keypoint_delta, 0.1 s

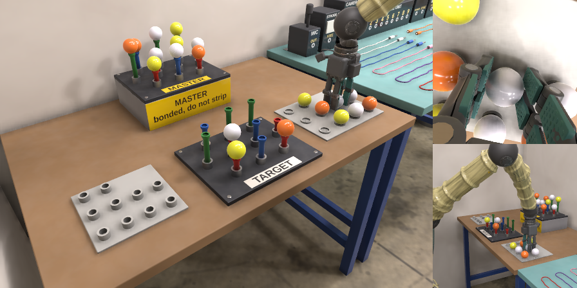R 352 487 938, 0 100 0, 83 0 56, 40. Camera 514, -2 56 83, 100 4 0

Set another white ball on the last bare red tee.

R500493500507499504494499495
